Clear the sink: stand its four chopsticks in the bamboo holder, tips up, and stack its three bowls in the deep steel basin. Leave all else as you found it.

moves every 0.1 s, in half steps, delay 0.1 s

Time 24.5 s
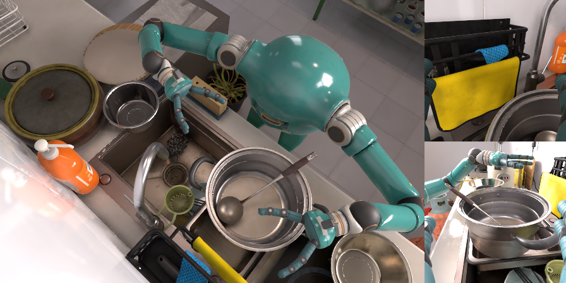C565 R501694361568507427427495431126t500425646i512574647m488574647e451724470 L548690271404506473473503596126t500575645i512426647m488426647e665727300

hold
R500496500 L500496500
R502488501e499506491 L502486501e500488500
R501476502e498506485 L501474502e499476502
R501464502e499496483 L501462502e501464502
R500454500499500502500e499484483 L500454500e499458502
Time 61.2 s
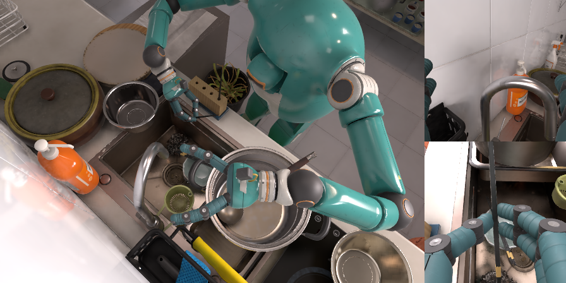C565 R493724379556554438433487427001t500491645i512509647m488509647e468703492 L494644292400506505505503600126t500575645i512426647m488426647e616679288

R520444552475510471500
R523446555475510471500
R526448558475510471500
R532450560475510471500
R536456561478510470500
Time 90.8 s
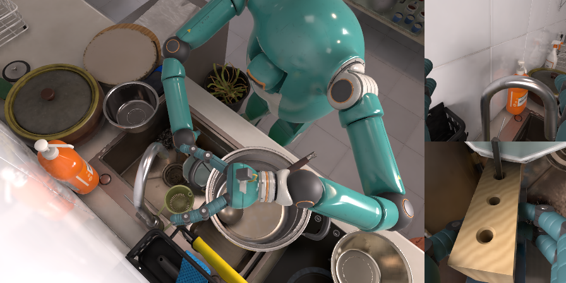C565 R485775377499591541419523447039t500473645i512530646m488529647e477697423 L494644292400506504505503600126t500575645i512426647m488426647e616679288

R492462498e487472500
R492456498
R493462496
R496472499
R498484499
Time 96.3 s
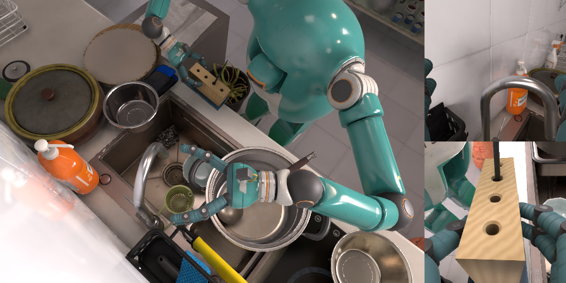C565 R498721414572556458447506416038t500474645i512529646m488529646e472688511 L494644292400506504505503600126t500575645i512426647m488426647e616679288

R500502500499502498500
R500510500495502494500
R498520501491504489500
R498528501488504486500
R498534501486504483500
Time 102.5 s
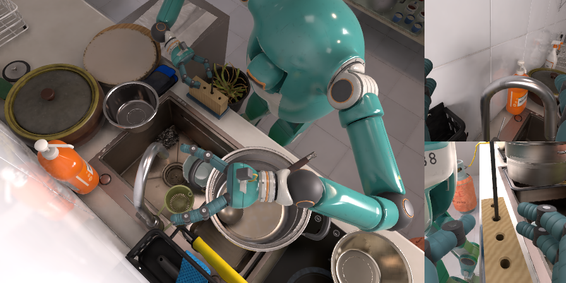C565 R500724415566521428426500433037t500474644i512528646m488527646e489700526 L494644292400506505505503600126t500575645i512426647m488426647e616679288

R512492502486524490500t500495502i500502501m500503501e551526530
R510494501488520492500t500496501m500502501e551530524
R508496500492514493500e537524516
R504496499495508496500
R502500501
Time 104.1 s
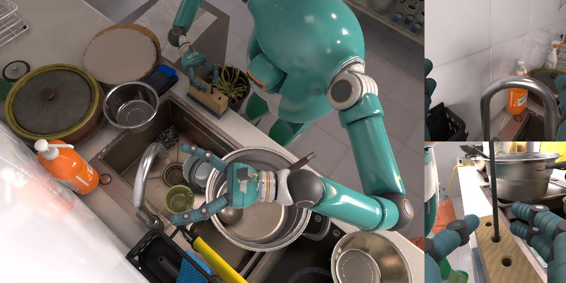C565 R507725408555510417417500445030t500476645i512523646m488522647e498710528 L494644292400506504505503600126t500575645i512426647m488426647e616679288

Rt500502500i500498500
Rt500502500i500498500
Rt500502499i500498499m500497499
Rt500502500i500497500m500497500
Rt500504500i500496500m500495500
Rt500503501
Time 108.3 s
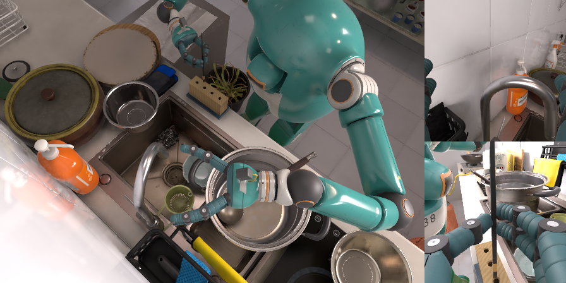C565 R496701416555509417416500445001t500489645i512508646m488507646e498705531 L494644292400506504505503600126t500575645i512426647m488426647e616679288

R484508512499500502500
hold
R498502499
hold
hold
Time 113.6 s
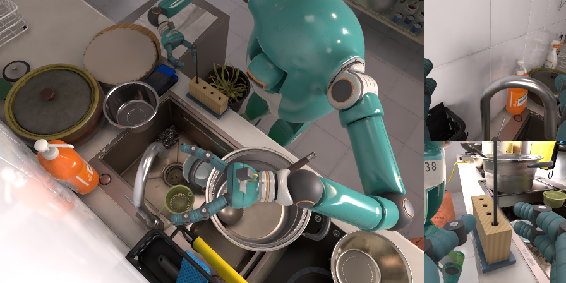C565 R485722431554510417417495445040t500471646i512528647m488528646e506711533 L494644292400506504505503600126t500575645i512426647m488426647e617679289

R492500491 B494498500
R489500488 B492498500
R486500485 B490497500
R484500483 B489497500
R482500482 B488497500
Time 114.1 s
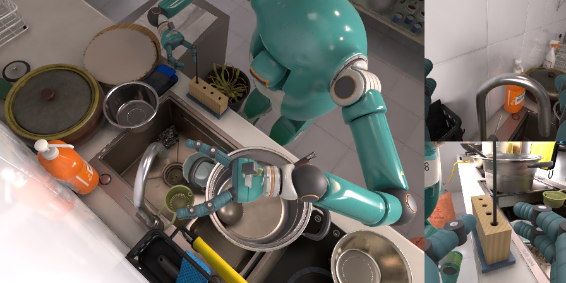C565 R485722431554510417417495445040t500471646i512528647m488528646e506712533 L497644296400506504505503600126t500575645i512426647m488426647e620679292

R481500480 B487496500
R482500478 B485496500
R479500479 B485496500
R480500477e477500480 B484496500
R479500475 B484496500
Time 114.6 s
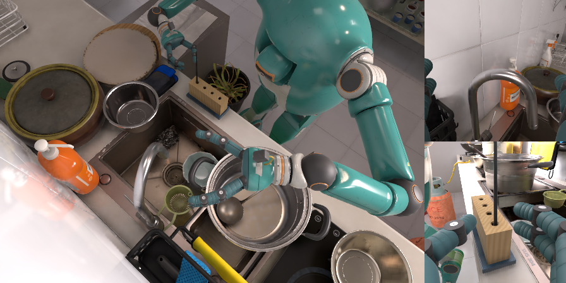C565 R485722431554510417417495445040t500471646i512528647m488528646e505714533 L503644302400506504505503600126t500575645i512426647m488426647e625678298

R476500476 B484496500
R478500476 B485496500
R480500477 B485496500
R479500479 B486496500
R481500480 B487496500
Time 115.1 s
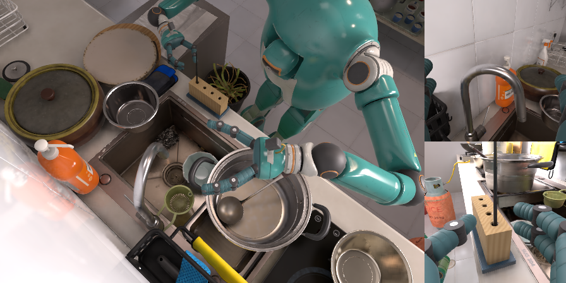C565 R485722431554510417417495445040t500471646i512528647m488528646e506715533 L508644308400506504505503600126t500575645i512426647m488426647e631679304

R483500480 B488496500
R484500483 B489497500
R487500488 B490497500
R489500488 B492498500
R490502491 B494498500
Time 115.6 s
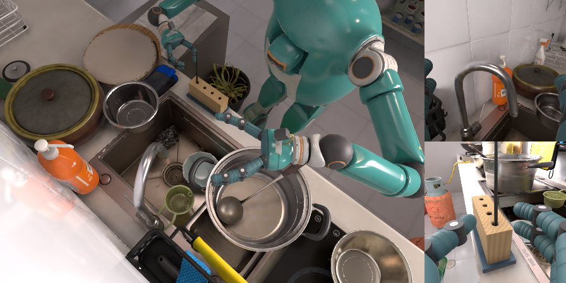C565 R485722431554510417417495445040t500471646i512528647m488528646e506716533 L513644313400506504505503600126t500575645i512426647m488426647e635678309

R494500492 B496499500
R495500494 B497500500
hold
hold
hold
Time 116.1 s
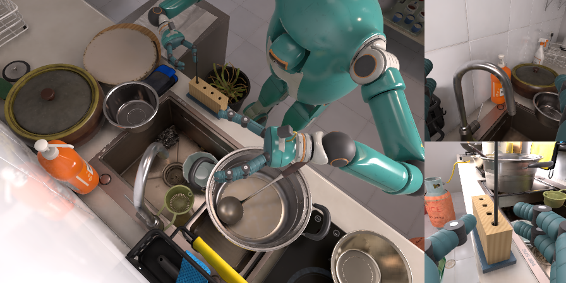C565 R485722431554510417417495445040t500471646i512528647m488528646e507716533 L514644314400506504505503600126t500575645i512426647m488426647e636678310

hold
hold
hold
R503498505503498503500t500493500i500507500m500507500
R504494514510496507500t500487500i500513500m500513500
R509488524517494514500
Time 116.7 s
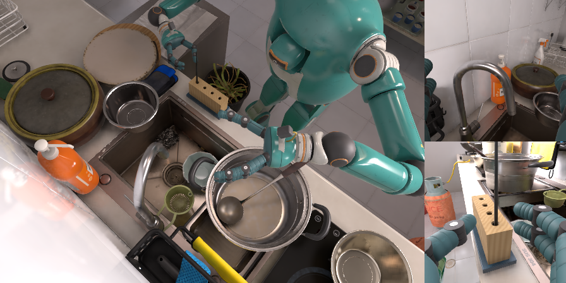C565 R485722432555513417417495444046t500468646i512530647m488531647e506714534 L513644314400506504505503600126t500575645i512426647m488426647e636679310

R516484530521490519500
R524482532527488521500
R530480530529486521500
R538476526529484521500
R545474522528484519500
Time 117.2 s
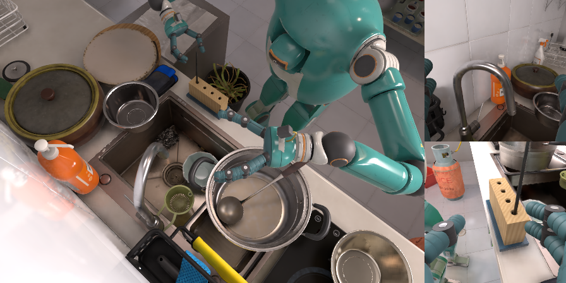C565 R491718440558540429424495435065t500458646i512540647m488541646e502699541 L513644314400506504505503600126t500575645i512426647m488426647e636679310

R559470514528484519500
R570468503528484519500
R581464487530484520500
R588462473530484520500
R584462457527488521500
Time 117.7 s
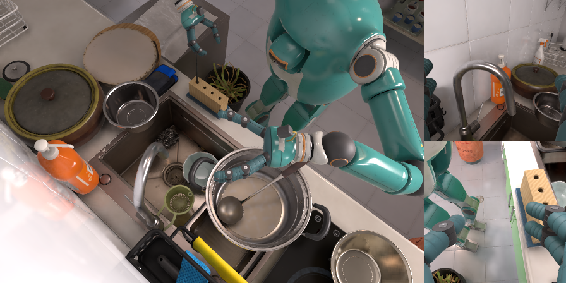C565 R509709441557567452435501424065t500458646i512540647m488541646e494684538 L513644314400506504505503600126t500575645i512426647m488426647e636679310

R573466445524492524500
R557472438523496528500
R541478435520498531500
R523488438517500532500
R509496444515502534500
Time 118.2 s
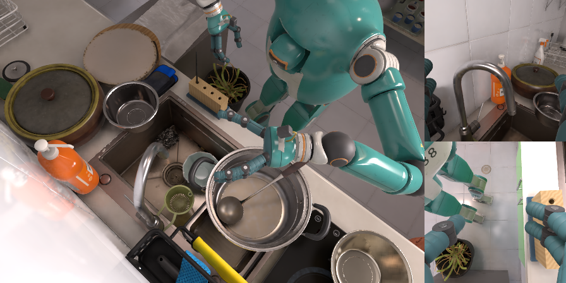C565 R525703426539588472439502421065t500458646i512540647m488541646e479676506 L513644314400506504505503600126t500575645i512426647m488426647e636678310

R498504453512504535500
R491510462512504535500
R483518468512504535500
R477522472512506535500
R474528475512506535500
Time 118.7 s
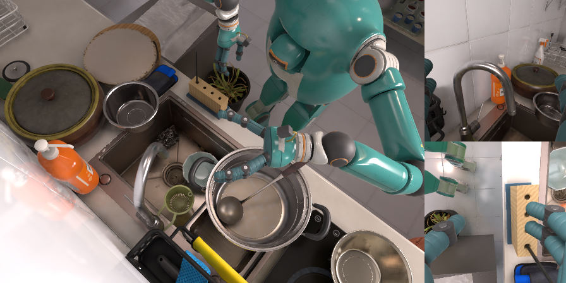C565 R521706414504599485437491423065t500458646i512540647m488541646e477668482 L513644314400506504505503600126t500575645i512426647m488426647e636678310

R471536479512504535500e506476447
R466548481512504535500e508474454
R463554484511504533500e508488459
R468554488508502523500
R477546493504500514500
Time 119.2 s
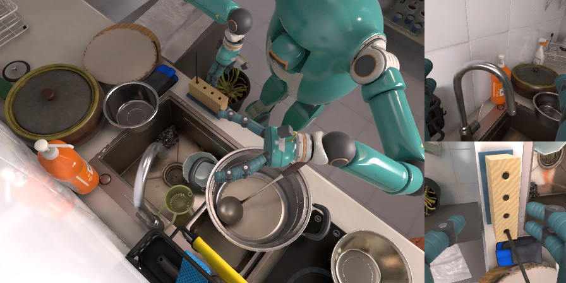C565 R513717410476597495438481424065t500458646i512540647m488541646e479666470 L513644314400506504505503600126t500575645i512426647m488426647e636679310

R489528496
R494514498499500502500
R498506499
hold
hold
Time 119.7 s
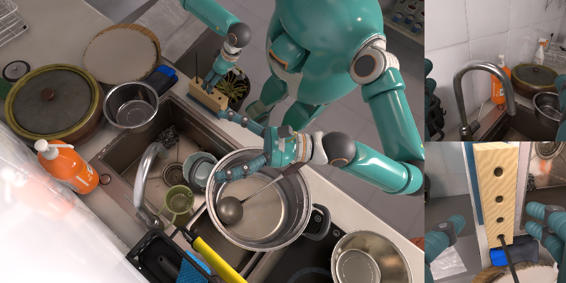C565 R510723409472596496439479423065t500458646i512540647m488541646e479668470 L513644314400506504505503600126t500575645i512426647m488426647e636678310

hold
R498508501
R494518500t500501500m500499500
R490530499
R488536498
R488540498t500505500i500496500m500496500
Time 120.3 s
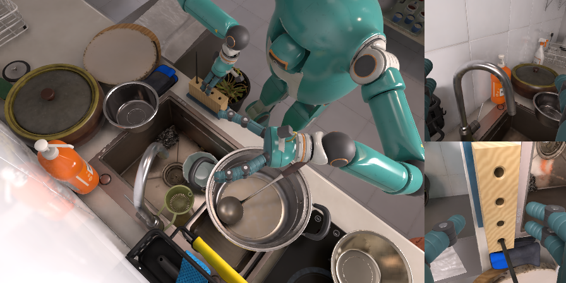C565 R508728409472596496439479423065t500459646i512540647m488540646e479671471 L513644314400506504505503600126t500575645i512426647m488426647e636678310

R488538498t500503500i500497500m500497500
R490532499t500509499i500493500m500493500
R492526500t500501500i500499500m500499500
R494520498t500499500
R498514499i500501500
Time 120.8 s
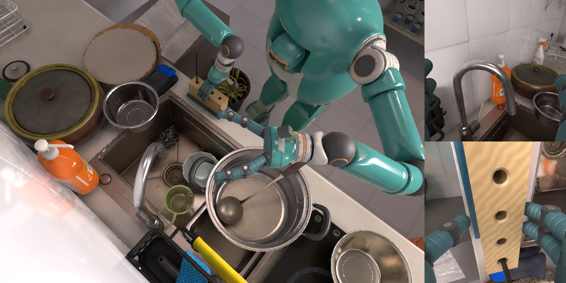C565 R506736409472596496439479423054t500465645i512536647m488536647e479676473 L513644314400506504505503600126t500575645i512426647m488426647e636678310

R500506500
hold
Rt500504500i500496500m500496500
Rt500505500i500495500m500495500
Rt500505500i500495500
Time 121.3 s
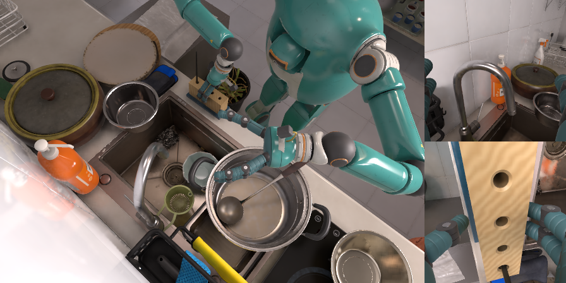C565 R505738409472596496439479423053t500465645i512534647m488534647e479677473 L513644314400506504505503600126t500575645i512426647m488426647e636678310

Rt500505500i500495500m500495500
Rt500505500i500495500m500495500
Rt500505500i500495500m500495500
Rt500505500i500499500m500501500
Rt500501500i500499500m500499500
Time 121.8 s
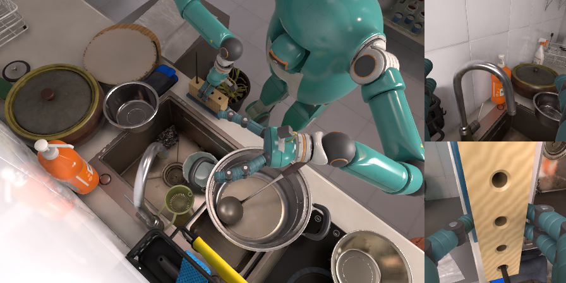C565 R505738409472596496439479423043t500471646i512530647m488531647e479676473 L513644314400506504505503600126t500575645i512426647m488426647e636678310

Rt500512497i500490498m500490498
Rt500524491i500480494m500479494
Rt500532486i500472491m500472491
R500496500
R500490500t500531486i500473491m500473491
R500484500
R500478500
R500480500
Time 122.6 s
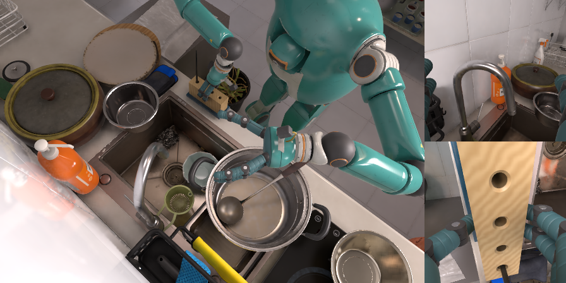C565 R505736409472596496439479423038t500473645i512528647m488529646e479675473 L513644314400506504505503600126t500575645i512426647m488426647e636678310

R501482498
hold
hold
R502496501
hold
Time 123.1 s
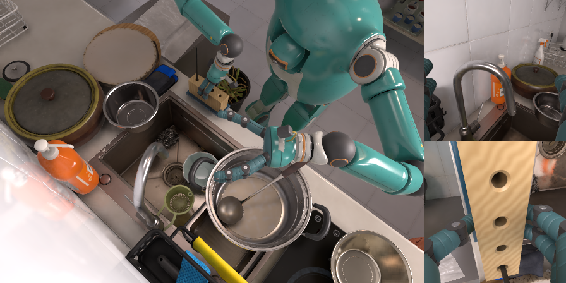C565 R505734409472596496439479423038t500473645i512528646m488529646e479674473 L513644314400506504505503600126t500575645i512426647m488426647e636678310

hold
R502496501500494500500
R502496501500488500500
R499496502500480500500
R499496502500470500500
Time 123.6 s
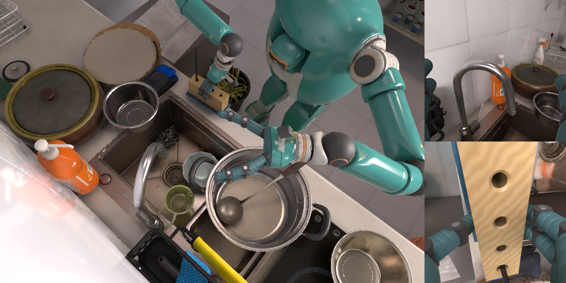C565 R505734409473596494446479418038t500473645i512528647m488529646e479674474 L513644314400506504505503600126t500575645i512426647m488426647e636678310

R501496502500466500500e496488520
R504498501500464500500
R504496499500462500500
R502496499500462500500
R505496497500464500500
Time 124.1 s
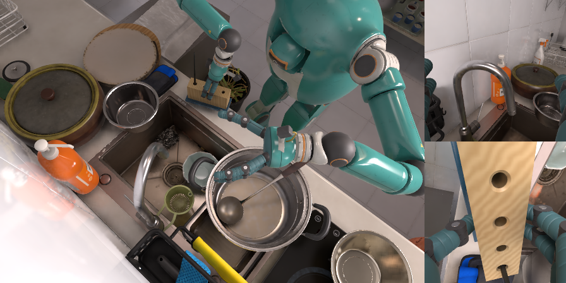C565 R506734409476596485476480405038t500473645i512528646m488529646e478672479 L513644314400506504505503600126t500575645i512426647m488426647e636678310

R507496498500464500500
R508496494500462500500
R509496492500462500500
R511496493500464500500e498490508
R511496493500464500500e498490506
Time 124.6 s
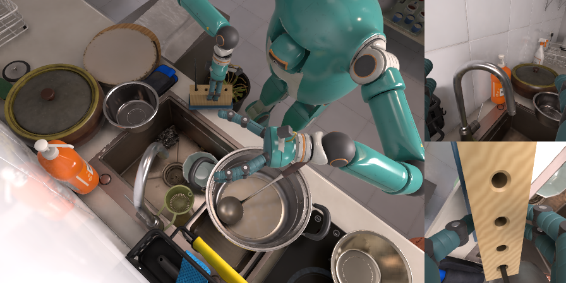C565 R508734407483596479510480403038t500473645i512528647m488529646e477671482 L513644314400506504505503600126t500575645i512426647m488426647e636679310

R514496490500462500500e499492504
R514494488500462500500e500494500
R514494488498464499500e501494498
R514496488500464500500e499496498
R517496486500464500500e500496494
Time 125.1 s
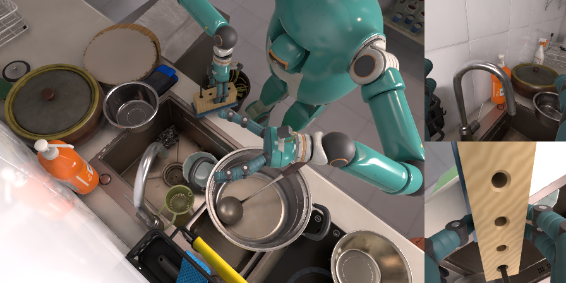C565 R512734404491596474542480412038t500473645i512528646m488529646e477670482 L513644314400506504505503600126t500575645i512426647m488426647e636679310

R517496484500462500500e502496492
R517498486500462500500e500498492
R517496486498464499500e501496490
R519496485500464500500e502498488
R518492482499462502500e503496484
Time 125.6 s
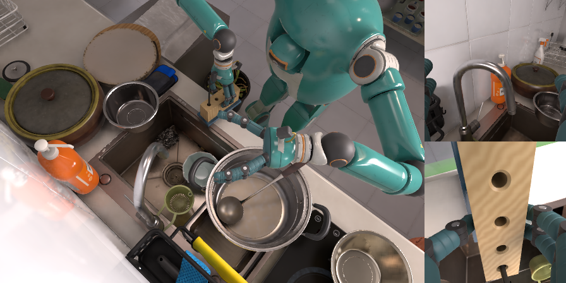C565 R517734400500596473570480431038t500473645i512528646m488529646e478670479 L513644314400506504505503600126t500575645i512426647m488426647e636679310

R518496482500462500500e503498484
R517498484500464500500e501500484
R518494482498464499500e503496482
R517496484498462499500e504498480
R517496484500462500500
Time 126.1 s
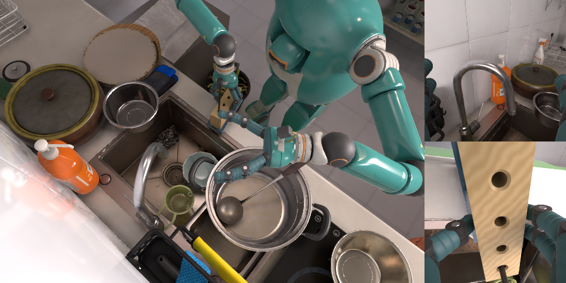C565 R521734395510596475589480459038t500473645i512528646m488529646e478670474 L513644314400506504505503600126t500575645i512426647m488426647e636678310

R517496484500462500500
R517494484500464500500
R515494484498464501500
R515496486498464501500
R515496486500462500500
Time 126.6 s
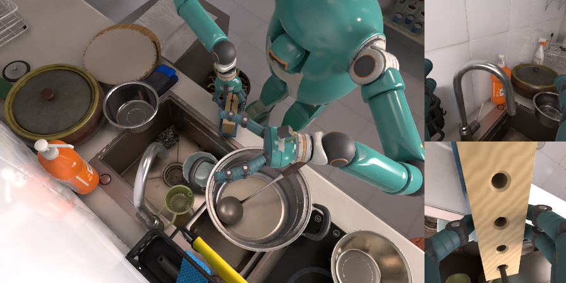C565 R526734391517596479598481492038t500473645i512528647m488529646e480671468 L513644314400506504505503600126t500575645i512426647m488426647e636679310

R515496486500462500500
R512496487500464500500
R512496489500464500500
R510496488500462500500
R509496490500462500500
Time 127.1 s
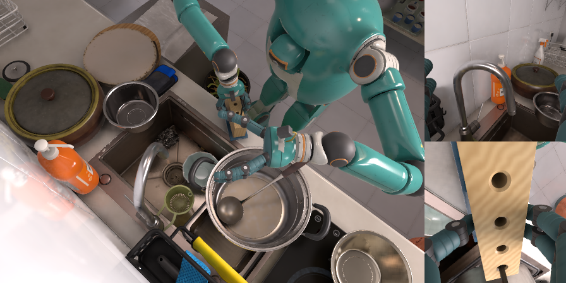C565 R530734387523596487595481526038t500473645i512528646m488529646e482672461 L513644314400506504505503600126t500575645i512426647m488426647e636679310

R509496490498464501500e509496478
R507496492498464501500e508496480
R506496494500462500500e509498478
R504496495500462500500e508500480
R502496494500464500500
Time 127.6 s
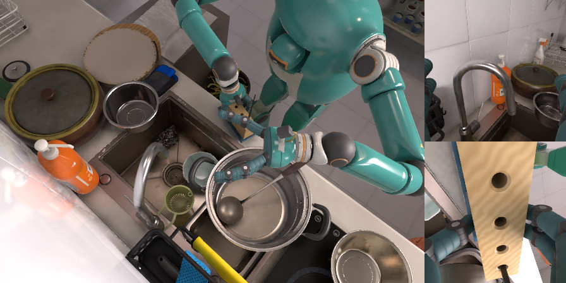C565 R532734385526596496580481557038t500473645i512528646m488529646e484672456 L513644314400506504505503600126t500575645i512426647m488426647e636679310

R501496496498466499500
R501500498500468500500
R500506500500476500500
R500510500499486502500
R500512500500494500500
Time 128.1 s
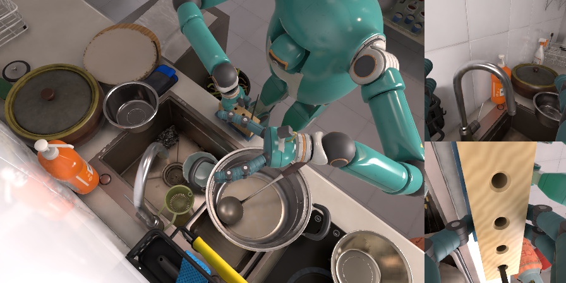C565 R532736385526596502564481575038t500473645i512528646m488529646e486674452 L513644314400506504505503600126t500575645i512426647m488426647e636679310

R500510500500498500500
R500506500
hold
hold
hold
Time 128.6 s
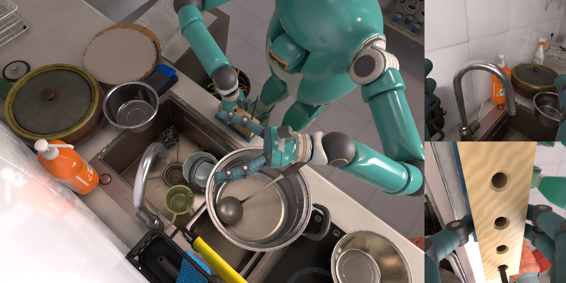C565 R532738385526597502563481576038t500473645i512528646m488529646e486675452 L513644314400506504505503600126t500575645i512426647m488426647e636679310

R500498500
R500504500t500524491i500479494m500479494
Rt500508498i500493499m500493499
Rt500499500i500501500m500501500
Rt500498500i500502500m500502500
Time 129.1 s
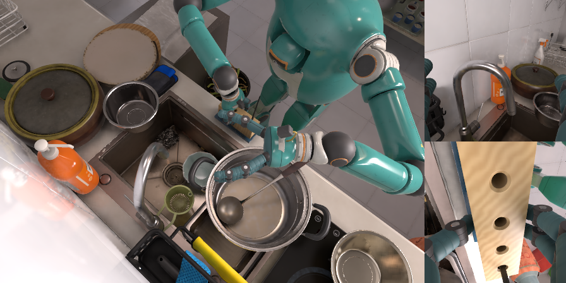C565 R532738385526596502563481575041t500472645i512529647m488530647e486675452 L513644314400506504505503600126t500575645i512426647m488426647e636679310

Rt500497500i500503500m500503500
Rt500496500i500504500m500504500
Rt500487500i500511500m500512500
Rt500489500i500510500m500509500
Ri500507500m500506500
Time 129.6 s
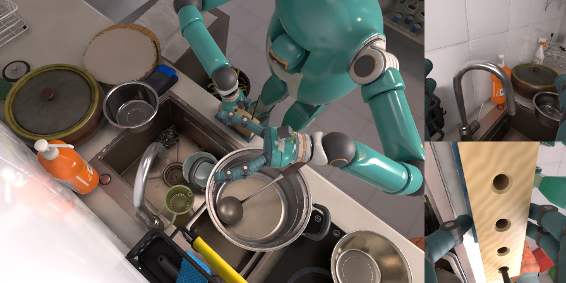C565 R532738385526596502563481575061t500461645i512538647m488540647e486676452 L513644314400506504505503600126t500575645i512426647m488426647e636679310

hold
hold
R498494499
R496486499
R494474500
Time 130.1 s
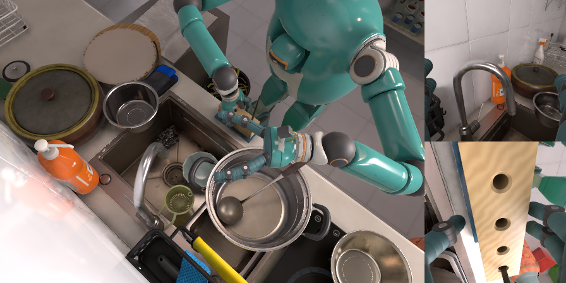C565 R531736385526596502563481575065t500459645i512541647m488541647e486675452 L513644314400506504505503600126t500575645i512426647m488426647e636679310

R494464500t500503501i500497500m500497500
R489456501t500507500i500495500m500495500e496470505
R487452502t500503500i500497500m500497500e496466507
R479448506500502500500i500499500m500499500e491468514
R472448510500504500500t500509499i500492499m500492499e490470520
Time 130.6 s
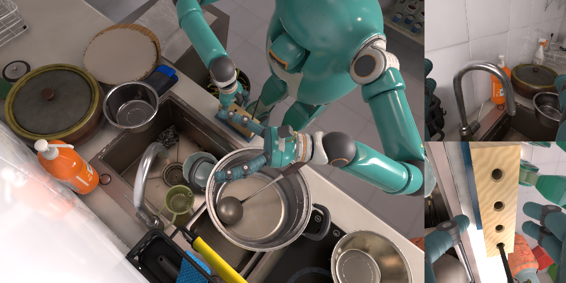C565 R527724386526596502564481575058t500462645i512537647m488537647e485668454 L513644314400506504505503600126t500575645i512426647m488426647e636679310

R462452515500512500500t500503500i500496500m500497500
R455456518500520500500t500505500i500495500m500495500
R448466520502526501500t500504500i500495500m500495500
R444468518500530500500i500495500
R444470518500532500500t500504500i500495500m500495500
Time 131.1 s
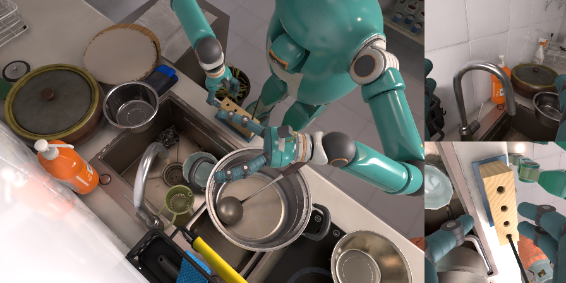C565 R516714390526597497576482562043t500470645i512530647m488530646e481662464 L513644314400506504505503600126t500575645i512426647m488426647e636679310

R449474518500530500500m500498500
R460480513500524500500t500511497i500491498m500491498
R474486509500516500500t500501500i500498500m500498500
R488494505t500507499i500494499m500494499
Rt500496502i500503501m500502501
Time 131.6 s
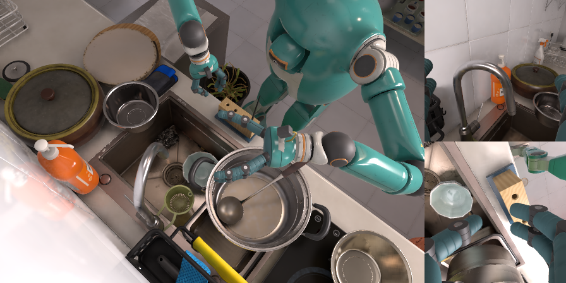C565 R507709393525596491587482546031t500476644i512524646m488524646e479659472 L513644314400506504505503600126t500575645i512426647m488426647e636679310

R500500500
hold
B501500500
B509503500
B523507500
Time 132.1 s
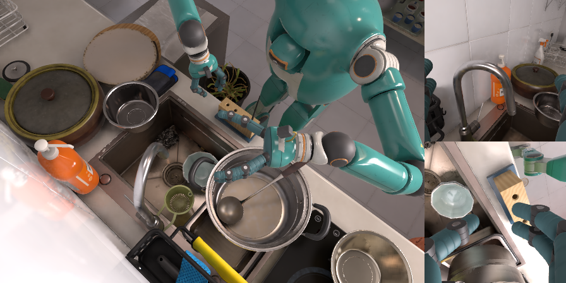C565 R506709393525596491587482547035t500473646i512526647m488526646e478659471 L513643313400506504505504600126t500575645i512426647m488426647e635679309

B538512499
B548515499
B550515499
B544513500
R503496503500500500500 B531510500
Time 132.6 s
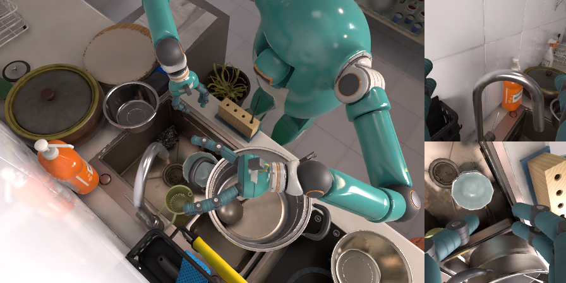C565 R489710373525596492587481546035t500473646i512526647m488526646e463659453 L496645294400507505505503600126t500575645i512426647m488426647e619679290

R505496506 B515505500
hold
hold
hold
hold
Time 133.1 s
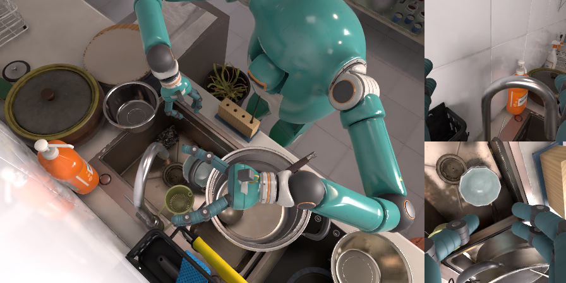C565 R488709372525596492587482546035t500473646i512526647m488526646e460659450 L494643292400506505505503600126t500575645i512426647m488426647e617678287

hold
hold
hold
hold
hold
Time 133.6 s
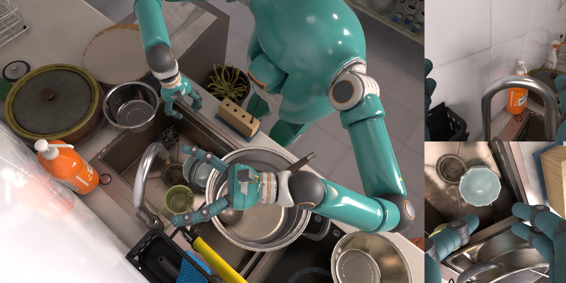C565 R488709371525596492587481546035t500473646i512526647m488526646e460659449 L494644292400506505505503600126t500575645i512426647m488426647e617679287

hold
Re502480501
Re506458502
Re508446502
R500500500e510444501
